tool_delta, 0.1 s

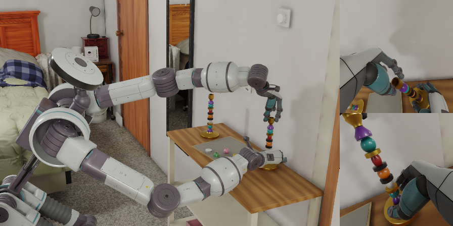R 487 928 1895, 11 56 82, 99 -12 -5, 59, tips 22 18 153, 30 98 155, 6 98 154. L 479 713 1893, 0 100 0, -67 0 -74, 0, tips 2 -43 153, 41 -72 155, 9 -55 87. Base. Camera 1787, 0 34 94, 100 0 0

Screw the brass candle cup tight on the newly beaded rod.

R495500503500499500499t495500499i500500500m500500501 L501499501500500500509t504507500i496493500m500500500 B500500500
